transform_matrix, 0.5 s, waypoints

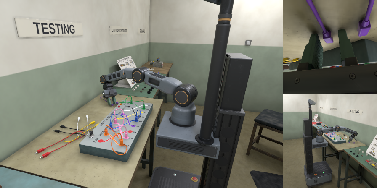R 589 -131 20, -40 33 -86, -64 -77 0, 29. Base. Camera 35 958 532, 27 -90 -34, -96 -29 2
matrix: 0.662 -0.636 -0.396 0.589 -0.544 -0.771 0.330 -0.131 -0.516 -0.003 -0.857 0.020; gripper: 0.029
base: 0.000 0.000 0.000

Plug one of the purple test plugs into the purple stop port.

matrix: 0.662 -0.636 -0.396 0.589 -0.544 -0.771 0.331 -0.131 -0.516 -0.004 -0.857 0.020; gripper: 0.000
